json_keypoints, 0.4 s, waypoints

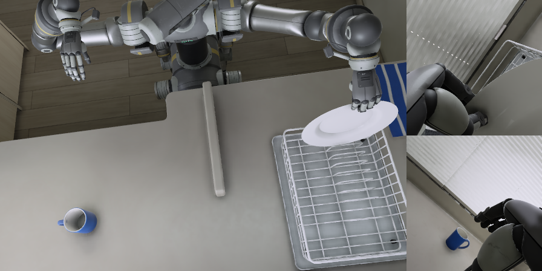R 474 -314 302, 47 0 -88, 88 0 47, 81, tips 13 -10 103, 18 89 104, 3 90 105, -11 90 102, -24 88 86. L 739 448 341, 17 17 -97, -98 14 -15, 0, tips 13 -30 103, 18 -39 104, 4 -38 104, -9 -37 102, -23 -39 91. Camera 1066 79 1146, -35 -5 -94, 10 99 -9
{"right": {"points": [418.3, -314.2, 408.5, 429.8, -314.5, 278.9, 518.8, -314.2, 325.8], "thumb": [12.5, -10.4, 103.3], "index": [17.7, 89.0, 104.3], "middle": [3.3, 89.6, 105.3], "ring": [-10.5, 89.9, 102.2], "little": [-23.7, 87.8, 85.8]}, "left": {"points": [718.6, 428.0, 457.5, 729.6, 449.5, 339.5, 749.2, 446.8, 342.5], "thumb": [13.1, -29.8, 102.7], "index": [18.1, -39.0, 104.5], "middle": [3.9, -38.1, 104.0], "ring": [-9.5, -37.1, 101.5], "little": [-23.0, -39.2, 90.9]}}

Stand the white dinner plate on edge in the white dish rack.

{"right": {"points": [417.6, -314.6, 408.3, 429.1, -314.8, 278.7, 518.1, -314.6, 325.7]}, "left": {"points": [769.4, 426.3, 436.5, 765.5, 448.3, 318.2, 785.4, 445.6, 318.8], "thumb": [14.3, -62.5, 83.7], "index": [13.8, -17.8, 91.4], "middle": [4.1, -31.2, 99.1], "ring": [-8.8, -33.1, 99.7], "little": [-22.1, -38.3, 90.7]}}
